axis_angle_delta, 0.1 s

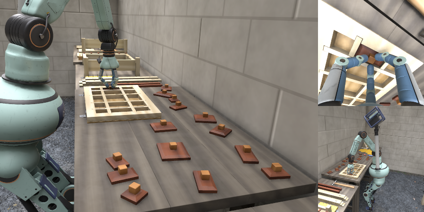R 291 282 44, 5 1 -100, 100 -1 5, 21, tips 0 -16 143, 18 9 144, -18 9 144. Base. Camera 129 -1072 388, 29 90 -32, 96 -29 4

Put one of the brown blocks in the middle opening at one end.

position: 0.7 -0.5 2.2; rotation: -0.14 0.18 0.97 0.1; gripper: 2.5; thumb: 0.0 -0.3 0.0; index: 0.0 0.1 0.0; middle: -0.1 0.1 0.0
base: 0.0 0.0 0.0
